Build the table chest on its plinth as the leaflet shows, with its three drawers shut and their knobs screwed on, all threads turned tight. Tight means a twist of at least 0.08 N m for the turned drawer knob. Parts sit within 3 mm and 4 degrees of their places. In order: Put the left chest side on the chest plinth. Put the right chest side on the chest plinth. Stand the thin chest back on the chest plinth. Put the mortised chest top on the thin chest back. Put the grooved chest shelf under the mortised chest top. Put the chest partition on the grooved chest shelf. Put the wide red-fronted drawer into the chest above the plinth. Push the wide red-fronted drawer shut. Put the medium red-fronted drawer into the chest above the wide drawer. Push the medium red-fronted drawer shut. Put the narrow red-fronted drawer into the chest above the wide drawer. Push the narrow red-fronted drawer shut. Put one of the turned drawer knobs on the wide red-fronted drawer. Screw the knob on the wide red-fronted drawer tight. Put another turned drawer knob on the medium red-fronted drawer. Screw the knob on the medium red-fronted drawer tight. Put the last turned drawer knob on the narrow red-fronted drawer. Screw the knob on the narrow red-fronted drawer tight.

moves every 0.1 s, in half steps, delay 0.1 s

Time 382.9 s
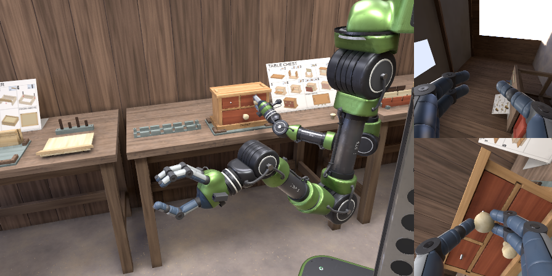C525 R554636642478500598548587511021t500481645i512518646m488518646e649648545 L471597389414475457477597489040t500529645i512472647m488472647e583648446

R502498502
R500498506
R498498512498500498500
R498500514
R498500514
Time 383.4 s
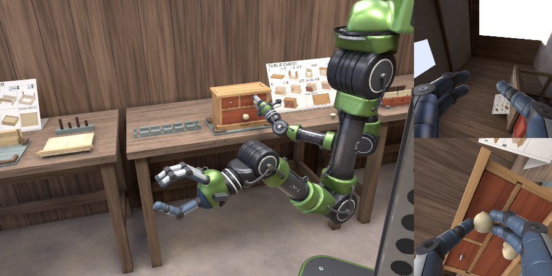C525 R553636643478501598549587510021t500480645i512518646m488518646e648649545 L471597389414475457477597489040t500529645i512472647m488472647e583648446

R499500514498500500500
R499500514
R500500512
R498498512
R498498512
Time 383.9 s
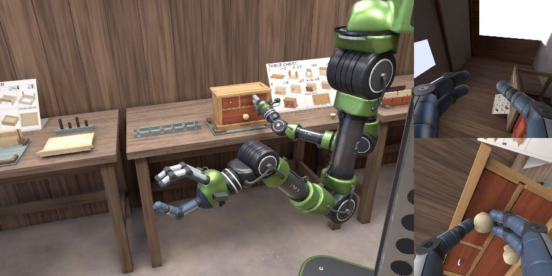C525 R553636645478502598549587510021t500480645i512518646m488518646e646649546 L471597389414475457477597489040t500529645i512472647m488472647e583648446

R500498512
hold
R502498500
hold
hold
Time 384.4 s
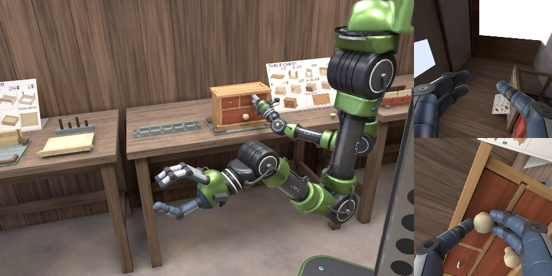C525 R553636646478502598549587510021t500480645i512518646m488518646e646649546 L471597389414475457477597489040t500529645i512472647m488472647e582648446

hold
hold
hold
R502500500499500514500
R504500500497500532500
R504500502488500568500t500510497i500492498m500491497
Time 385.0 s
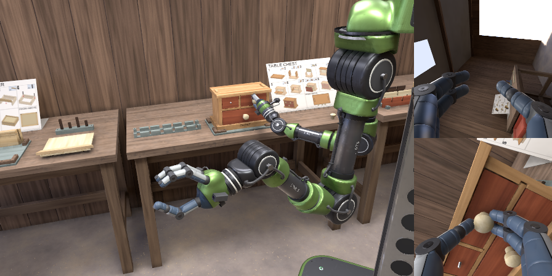C525 R553636646478501597544589509021t500480645i512518646m488518646e645649547 L471597389414475457477597489040t500529645i512472647m488472647e582648446

R504498502480500599500
R504498502472500625500
R504500502469500639500
R504500502467502645500
R504502502465502647500
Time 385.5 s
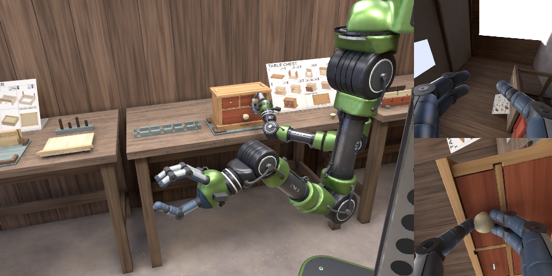C525 R553636646476500597471595493021t500480645i512518646m488518646e637648551 L471597389414475457477597489040t500529645i512472647m488472647e583648446

R504500502465502647500
R504502502465502647500
R504502502465502647500
R504502502465502647500
R502502502463502647500
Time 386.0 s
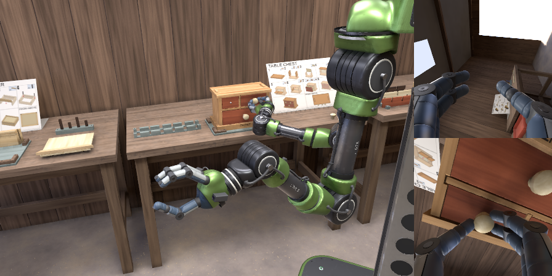C525 R553636647477499597406527478021t500480645i512518646m488518646e629647554 L471597389414475457477597489040t500529645i512472647m488472647e583648446

R502502502463500647500
R502502502463500647500
R502502502465500647500
R502502502463500647500
R502502502463500647500
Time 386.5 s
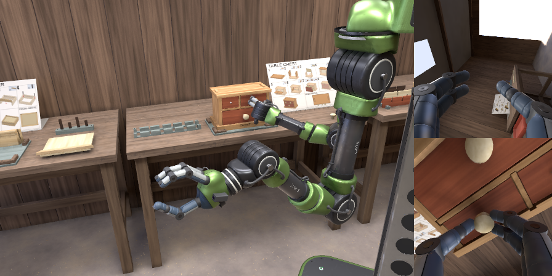C525 R553636647477499597426435482021t500480645i512518646m488518646e629647555 L471597389414475457477597489040t500529645i512472647m488472647e583648446

R500502502463500647500
R500500502465500647500
R500500502465500649500
R500500502465498649500
R500500502465498649500
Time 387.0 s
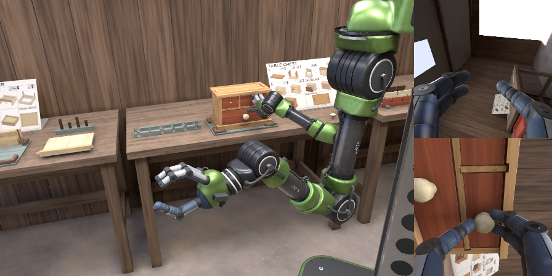C525 R553637647478499598512401502021t500481645i512518646m488518646e637648552 L471597389414475457477597489040t500529645i512472647m488472647e583648446

R500498502465498649500
R500498502465498649500
R502498502467498645500
R504498504471498627500
R504498504476498603500t500507498i500493498m500493498
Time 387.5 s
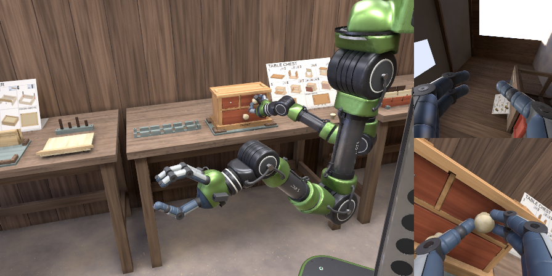C525 R552636646478500598586454520021t500481645i512518646m488518646e647649545 L471597389414475457477597489040t500529645i512472647m488472647e582648446

R504498502486500568500t500502499i500498499m500498499
R504500500493500534500t500499500i500501500m500501500
Rt500498500i500502500m500502500
R502500500502500498500t500497500i500503500m500503500
R502500500507500476500t500496500i500504500m500504500
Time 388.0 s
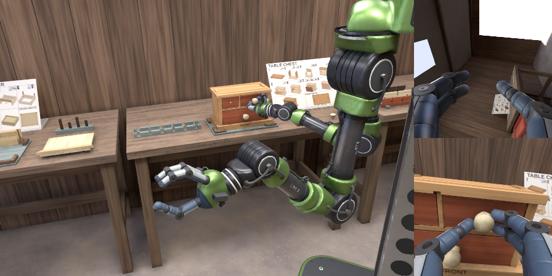C525 R552636647478500598596480522025t500478645i512521646m488520646e649648544 L471597389414475457477597489040t500529645i512472647m488472647e582648446

R502498500512500452500t500495500i500506500m500505500
R502498500519500417500m500505500
R504498500526500389500
R504500500531500367500
R506500500531500359500t500499501
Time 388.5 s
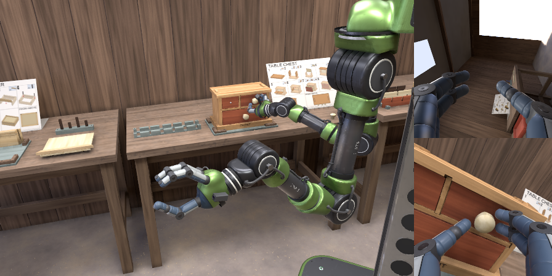C525 R552637647477499597572432516036t500473645i512526646m488526646e645649547 L471597389414475457477597489040t500529645i512472647m488472647e582648446

R506498500533502355500
R506498500533502355500
R506498500533504353500
R506498500533504353500
R506498500533504353500
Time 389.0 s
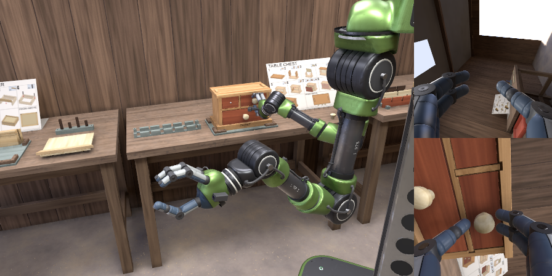C525 R553637647476499597485401495037t500472646i512527646m488526646e635648553 L471597389414475457477597489040t500529645i512472647m488472647e583648446

R504498500533504353500
R504498500533504353500
R502498498533504353500
R502498500533504355500
R502498498535502355500
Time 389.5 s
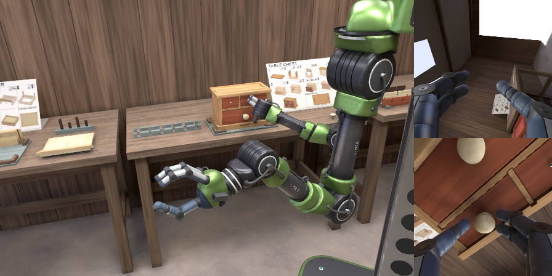C525 R553636647477500597411460479037t500472646i512527646m488526646e628647555 L471597389414475457477597489040t500529645i512472647m488472647e583648446

R504496500535502353500
R502496498535502353500
R502498498535502353500
R502498500535502353500
R502500500535500353500
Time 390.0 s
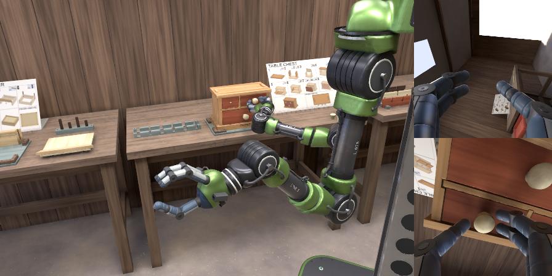C525 R553636647477501597418555481037t500472646i512527646m488526646e630648554 L471597389414475457477597489040t500529645i512472647m488472647e583648446

R502498500535500353500
R500500498535500353500
R502500498537500353500
R502502498535498353500
R502502498535498357500t500503500i500497501m500497501
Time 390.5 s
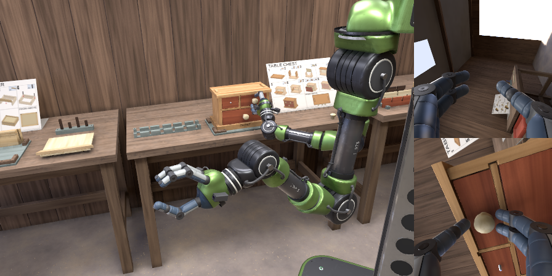C525 R553636647478500598501600500037t500472646i512527646m488526646e640649550 L471597389414475457477597489040t500529645i512472647m488472647e583648446

R502502498530498375500t500504499i500498500m500499500
R502502498524500399500i500498500m500498500
R504500500516500433500t500505500i500495500m500495500
R504500500509500460500
R502498500505498482500t500504500i500495500
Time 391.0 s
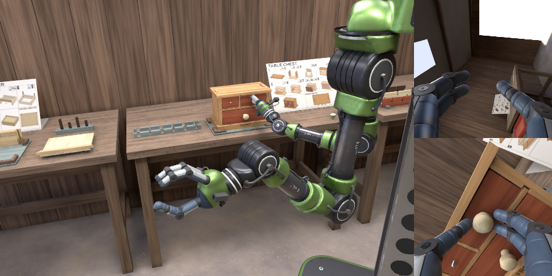C525 R553636647478500598560579514027t500478645i512522647m488522647e647649546 L471597389414475457477597489040t500529645i512472647m488472647e583648446

Rt500499500i500495500m500495500
Rt500499500i500495500m500495500
Ri500495500m500495500
Rt500503499i500499499m500499499
Rt500508498i500497499m500497499
R502498500500500502500t500512496i500494497m500494497
R502498500498500514500t500512496i500491497m500491497
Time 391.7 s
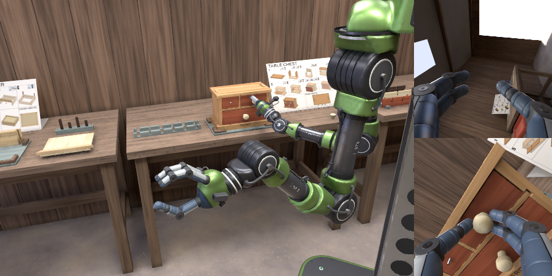C525 R553636647478500597563577515022t500479645i512518647m488518647e647649545 L471597389414475457477597489040t500529645i512472647m488472647e583648446

R502498500493500532500
R502498500484500563500i500491497m500491497
R502498500477500593500
R504498500472500617500
R504498500469502631500
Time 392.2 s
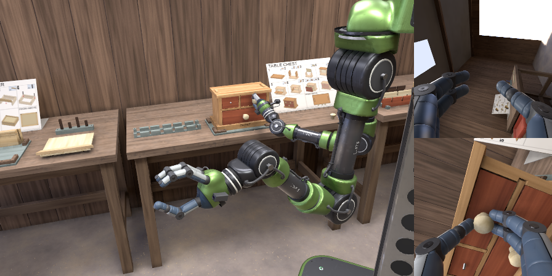C525 R553636647477500597526596506021t500480645i512518646m488518646e643649548 L471597389414475457477597489040t500529645i512472647m488472647e583648446

R504498500469502637500
R504500502467502641500
R504500500467502641500
R504500500467502641500
R504500500467502641500
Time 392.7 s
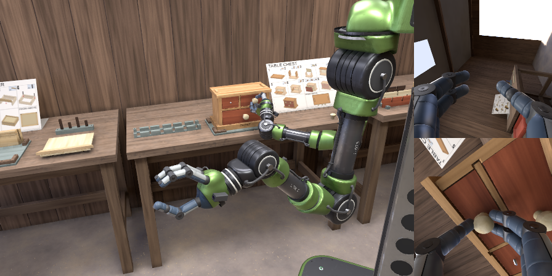C525 R553636647476500597440579486021t500480645i512518646m488518646e633648553 L471597389414475457477597489040t500529645i512472647m488472647e583648446

R504502500467502641500
R504502500467502641500
R502500502465502639500
R502500500465502639500
R502500500465502639500
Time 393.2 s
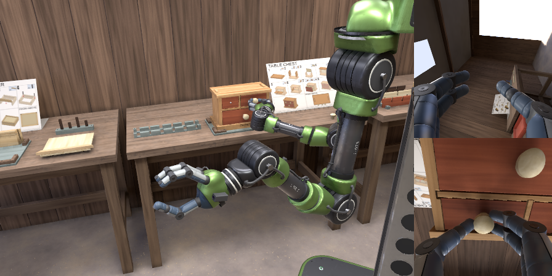C525 R553636647477499597403495477021t500480645i512518646m488518646e628647555 L471597389414475457477597489040t500529645i512472647m488472647e583648446

R502500500465500641500
R502500500465500641500
R502500500467500641500
R502500500467500639500
R500500500467500639500
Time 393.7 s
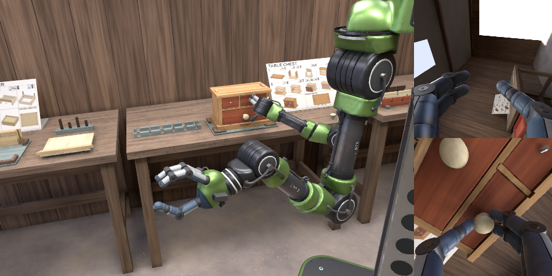C525 R553636647477499597447416487021t500480645i512518646m488518646e630648554 L471597389414475457477597489040t500529645i512472647m488472647e583648446

R500500500465500641500
R500500500465500641500
R502500500465498641500
R502500500467498641500
R502500500467498641500
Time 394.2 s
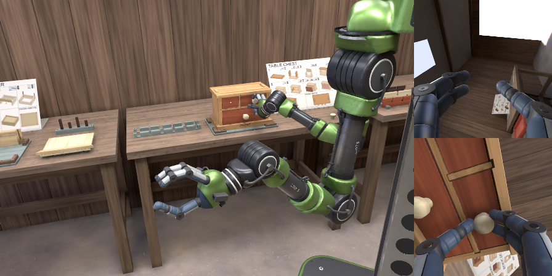C525 R552636647478500598536407508021t500480645i512518646m488518646e640649550 L471597389414475457477597489040t500529645i512472647m488472647e583648446

R502500500467498641500
R502498502469498637500
R502500502472500621500
R504500502479500597500t500508498i500493498m500493498
R504500500486500562500t500503499i500498499m500498499
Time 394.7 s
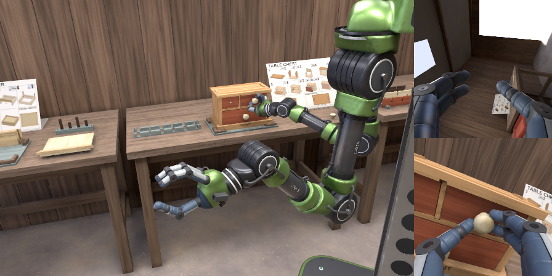C525 R552636647478500598592468521021t500480645i512518646m488518646e647649545 L471597389414475457477597489040t500529645i512472647m488472647e582648446

R504500498t500499500i500501500m500501500
R502500498500500510500t500498500i500502500m500502500
R502500500502500496500t500497500i500503500m500503500
R502500500507500474500t500496500i500504500m500504500
R502500500512500450500t500495500i500507500m500506500
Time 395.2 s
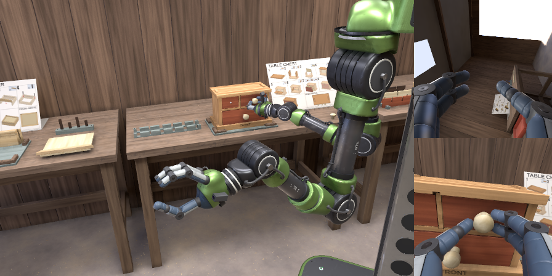C525 R552636647478500598595478521028t500476645i512521646m488521646e648648544 L471597389414475457477597489040t500529645i512472647m488472647e582648446

R502498500519500417500
R502500500526500389500i500504500
R504500500531500367500m500502500
R506500500533500359500
R506498500531502355500
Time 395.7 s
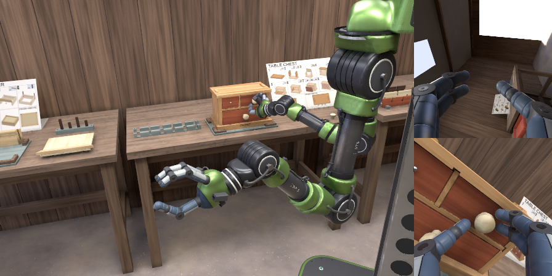C525 R552637647477499597558419513037t500473645i512526646m488526646e643649548 L471597389414475457477597489040t500529645i512472647m488472647e583648446

R506498500531502355500
R506498500531502353500
R506498500533502353500
R506498500533504353500
R504498500533504353500
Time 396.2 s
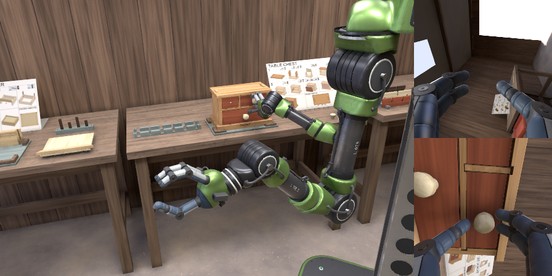C525 R553637647476499597466406491037t500473645i512526646m488526646e633648553 L471597389414475457477597489040t500529645i512472647m488472647e583648446

R502498498533504353500
R502498498533502353500
R502498498535502353500
R502496500535502353500
R502496500535502353500
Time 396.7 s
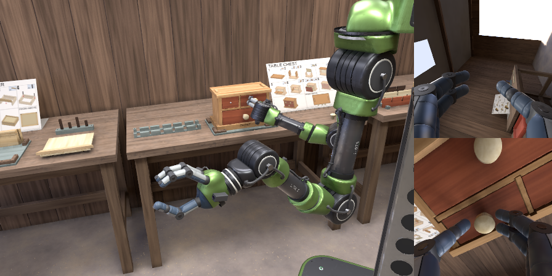C525 R553636647477500597405479477037t500473645i512526646m488526646e627647555 L471597389414475457477597489040t500529645i512472647m488472647e583648446

R502496500535502353500
R502498498535502353500
R502498498535500353500
R502500498535500353500
R502500500535500353500
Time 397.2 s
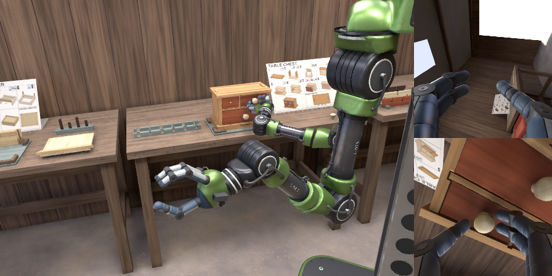C525 R553636647477501597431570483037t500473645i512526646m488526646e632648553 L471597389414475457477597489040t500529645i512472647m488472647e583648446

R502500500537500353500
R502500500537500353500
R502500498535498353500
R502500498535498357500t500503500i500497500m500497500
R502502498530498375500t500502500i500498500m500498500
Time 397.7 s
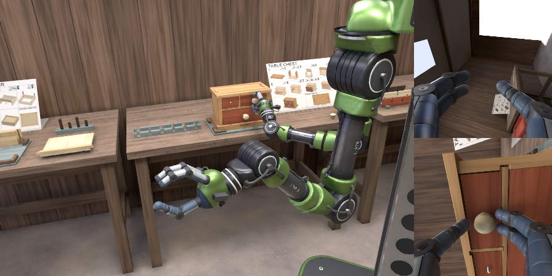C525 R552636647478500598520598504036t500473645i512526646m488526646e642649549 L471597389414475457477597489040t500529645i512472647m488472647e583648446

R504502498524500399500i500497500m500497500
R504502500516500433500t500504500i500495500m500495500
R502500500509500462500
R502498500i500495500m500495500
Rt500504500i500495500m500495500
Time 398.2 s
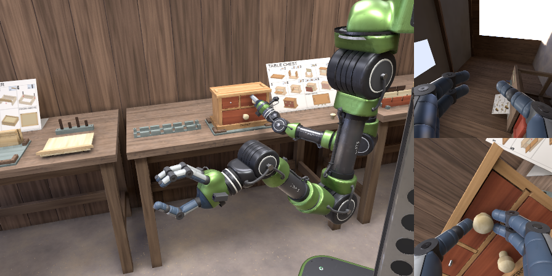C525 R553636647478500598562577514026t500478645i512520646m488520646e647649546 L471597389414475457477597489040t500529645i512472647m488472647e583648446

R502498500500498498500i500495500m500495500
Rt500499500i500495500m500500501
Rt500502499i500498499m500498499
Rt500507498i500496498m500494498
R502498500500500502500t500509497i500495497m500493497
R502498500498500514500i500495498
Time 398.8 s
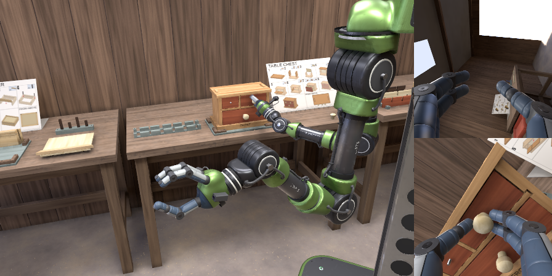C525 R553636647477500597563577515022t500479645i512518646m488518647e647649545 L471597389414475457477597489040t500529645i512472647m488472647e583648446

R502498498493500532500i500494499m500493498
R502498500484500563500
R502498500477500593500i500493498
R504498500472500617500t500508498
R504500500469502631500t500509497i500492497m500491497
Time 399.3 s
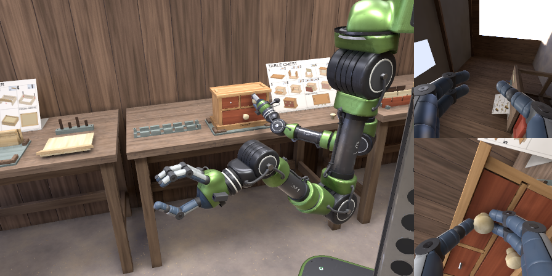C525 R553636647477500597534594508021t500480645i512518647m488519647e643649548 L471597389414475457477597489040t500529645i512472647m488472647e583648446

R504500500469502637500t500510497m500490497
R504500500467502641500i500492497
R504500500467502641500
R504500500467502641500
R504502500467502641500
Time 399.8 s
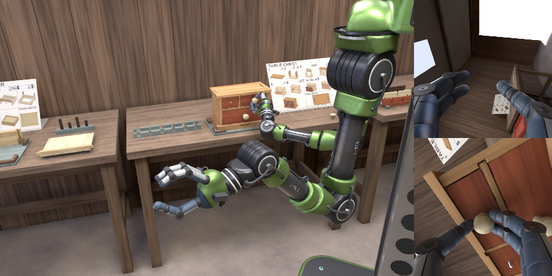C525 R553636647476500597447584487021t500480645i512517646m488518646e633648553 L471597389414475457477597489040t500529645i512472647m488472647e583648446

R504502500467502641500
R502502500465502641500
R502500500465502639500
R502500500465502639500
R502500500465502639500
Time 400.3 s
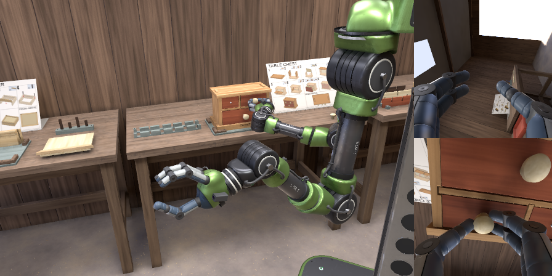C525 R553636647477499597403505477021t500480645i512517646m488518646e627647555 L471597389414475457477597489040t500529645i512472647m488472647e583648446

R502500500465502639500
R502500500467500641500
R502500500467500641500
R502500500467500641500
R500500500465500641500
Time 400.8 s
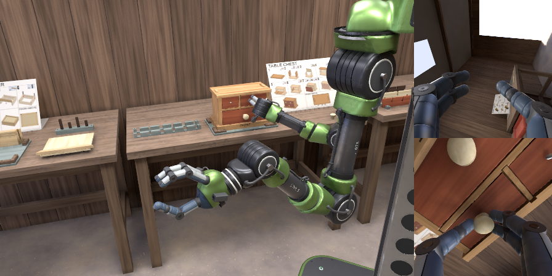C525 R553636647478499597440422485021t500480645i512517646m488518646e630648554 L471597389414475457477597489040t500529645i512472647m488472647e583648446

R500500500465500641500
R500500500465498641500
R502500500467498641500
R502500500467498641500
R502500500467500641500
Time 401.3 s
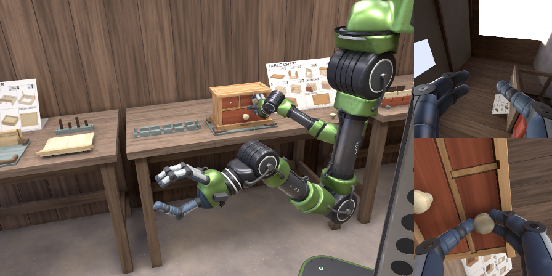C525 R552636647478500598527404506021t500480645i512517646m488518647e640649550 L471597389414475457477597489040t500529645i512472647m488472647e583648446

R502500500467500641500
R502500500469500637500
R504500500474498619500
R504500500479498597500t500507498i500493498m500492498
R504500500486498562500t500502499i500498499m500497499
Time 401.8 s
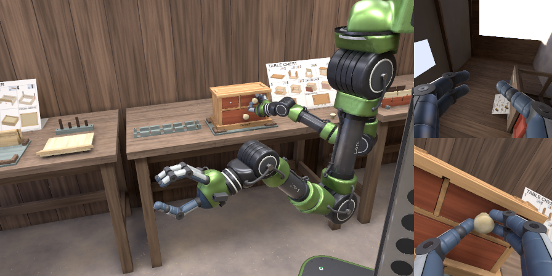C525 R552636647478500598590462520021t500480645i512518646m488518647e647649545 L471597389414475457477597489040t500529645i512472647m488472647e582648446

R504500498493500532500t500499500i500501500m500501500
R504500498500500508500t500498500i500502500m500502500
R502500498502500496500t500497500i500504500m500504500
R502500500507500476500t500496500i500505500m500505500
R502500500512500452500t500494500i500507500m500506500
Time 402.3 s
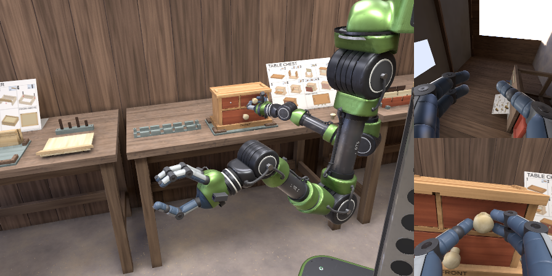C525 R552636647478500598595480522027t500477645i512520646m488521647e648648544 L471597389414475457477597489040t500529645i512472647m488472647e582648446

R502498500519500419500t500497500
R502500500526500391500
R504500500531500371500
R504500500531500363500t500500501
R506500500531502359500
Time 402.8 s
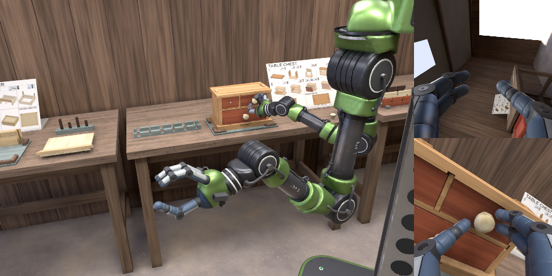C525 R552637647477499597566427515037t500473645i512527646m488526647e643649548 L471597389414475457477597489040t500529645i512472647m488472647e583648446

R506498500531502359500
R506498500531502359500
R506498500531502357500
R506498500531504357500
R504498500533504357500
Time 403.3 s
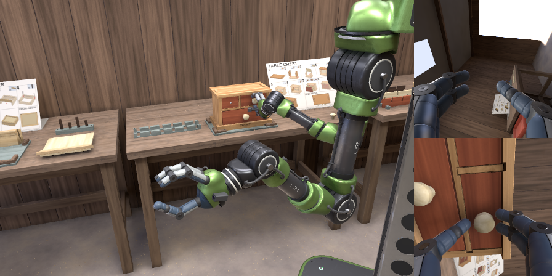C525 R553637647476499597480402494037t500473646i512527646m488526647e633648553 L471597389414475457477597489040t500529645i512472647m488472647e583648446

R502498500533504359500
R502498500533502359500
R502498500533502359500
R504498498533502357500
R502496498533502357500
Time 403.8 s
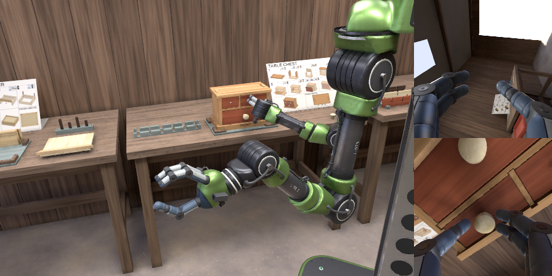C525 R553636647477500597410462478037t500473646i512527646m488526647e627647555 L471597389414475457477597489040t500529645i512472647m488472647e583648446

R502496498535502357500
R502496500535502357500
R502498500535502357500
R502498500535500357500
R502500498533500361500t500503500i500497500m500497500
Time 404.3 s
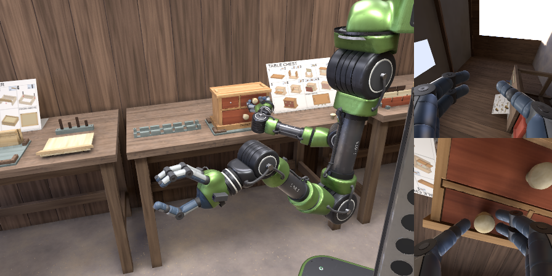C525 R553636647478500597418554481037t500473646i512527646m488526647e631648554 L471597389414475457477597489040t500529645i512472647m488472647e583648446

R502500498530500379500t500505499i500498500m500497499
R502500498523500403500t500504500i500497500m500496500
R502500500516500435500t500506500i500496500m500495500
R502500500509500462500t500505500i500496500
Rt500505500i500496500m500495500
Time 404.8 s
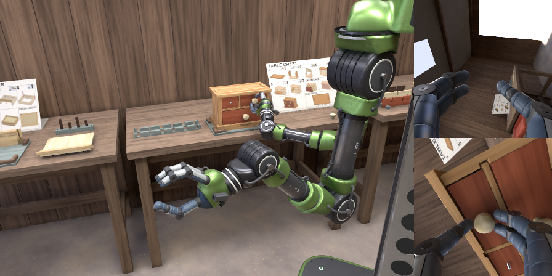C525 R553636647478501598473596493027t500478646i512523646m488522647e637648551 L471597389414475457477597489040t500529645i512472647m488472647e583648446

Rt500501500i500496500m500495500
Ri500496501m500499500
Ri500495500
Rt500504499i500499500m500497499
Rt500508497i500497498m500493498
R502498500500500502500t500512496i500494497m500490497
